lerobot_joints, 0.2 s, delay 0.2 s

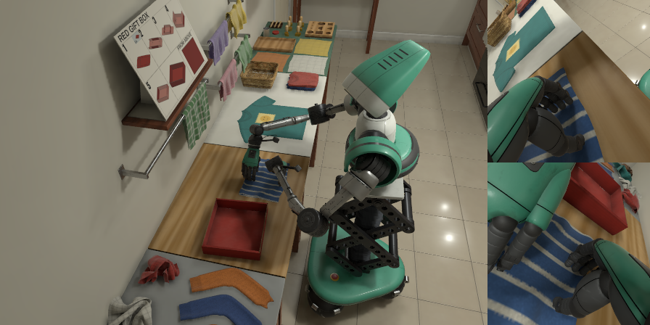R joints 57 19 -53 70 76 -71 -53, 537 -5 17, 0 -1 -100, 5 100 -1, 52, tips 15 13 125, 21 80 126, 4 80 126, -12 81 122, -28 83 109. L joints 47 35 -59 105 74 -66 -37, 403 4 20, 0 0 -100, 1 100 0, 51, tips 15 -14 124, 21 -80 125, 4 -80 125, -13 -81 121, -27 -83 110. Torso joints 256. Base. Camera 193 1238 1303, 22 -70 -68, -97 -25 -6
{"right_j1.pos": 57.0, "right_j2.pos": 18.5, "right_j3.pos": -53.4, "right_j4.pos": 70.4, "right_j5.pos": 76.2, "right_j6.pos": -71.2, "right_j7.pos": -52.8, "right_grip.pos": 54, "right_thumb_x.pos": 15.1, "right_thumb_y.pos": 13.5, "right_thumb_z.pos": 124.8, "right_index_x.pos": 20.7, "right_index_y.pos": 80.3, "right_index_z.pos": 125.5, "right_middle_x.pos": 3.9, "right_middle_y.pos": 80.0, "right_middle_z.pos": 125.5, "right_ring_x.pos": -12.1, "right_ring_y.pos": 80.9, "right_ring_z.pos": 121.6, "right_little_x.pos": -27.7, "right_little_y.pos": 82.7, "right_little_z.pos": 109.4, "left_j1.pos": 47.3, "left_j2.pos": 35.4, "left_j3.pos": -59.5, "left_j4.pos": 105.4, "left_j5.pos": 73.7, "left_j6.pos": -66.4, "left_j7.pos": -37.2, "left_grip.pos": 54, "left_thumb_x.pos": 15.1, "left_thumb_y.pos": -13.6, "left_thumb_z.pos": 124.3, "left_index_x.pos": 21.0, "left_index_y.pos": -80.1, "left_index_z.pos": 125.4, "left_middle_x.pos": 3.7, "left_middle_y.pos": -80.0, "left_middle_z.pos": 125.4, "left_ring_x.pos": -12.5, "left_ring_y.pos": -80.6, "left_ring_z.pos": 121.5, "left_little_x.pos": -27.0, "left_little_y.pos": -82.9, "left_little_z.pos": 109.6, "t1.pos": 255.7, "forward.pos": 0.0, "left.pos": 0.0, "turn_left.pos": 0.0}

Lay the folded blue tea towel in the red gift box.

{"right_j1.pos": 56.8, "right_j2.pos": 18.0, "right_j3.pos": -53.5, "right_j4.pos": 69.2, "right_j5.pos": 76.1, "right_j6.pos": -70.7, "right_j7.pos": -53.6, "right_grip.pos": 55, "right_thumb_x.pos": 15.0, "right_thumb_y.pos": 13.3, "right_thumb_z.pos": 123.8, "right_index_x.pos": 21.6, "right_index_y.pos": 80.5, "right_index_z.pos": 125.4, "right_middle_x.pos": 3.9, "right_middle_y.pos": 81.3, "right_middle_z.pos": 125.0, "right_ring_x.pos": -12.1, "right_ring_y.pos": 80.7, "right_ring_z.pos": 121.6, "right_little_x.pos": -27.6, "right_little_y.pos": 82.6, "right_little_z.pos": 109.4, "left_j1.pos": 46.8, "left_j2.pos": 35.1, "left_j3.pos": -59.8, "left_j4.pos": 104.4, "left_j5.pos": 73.4, "left_j6.pos": -65.7, "left_j7.pos": -38.0, "left_grip.pos": 54, "left_thumb_x.pos": 15.2, "left_thumb_y.pos": -13.3, "left_thumb_z.pos": 124.3, "left_index_x.pos": 21.1, "left_index_y.pos": -80.3, "left_index_z.pos": 125.5, "left_middle_x.pos": 3.7, "left_middle_y.pos": -80.2, "left_middle_z.pos": 125.4, "left_ring_x.pos": -12.6, "left_ring_y.pos": -80.4, "left_ring_z.pos": 121.5, "left_little_x.pos": -27.0, "left_little_y.pos": -83.6, "left_little_z.pos": 109.3, "t1.pos": 255.4, "forward.pos": 0.0, "left.pos": -0.2, "turn_left.pos": 0.0}
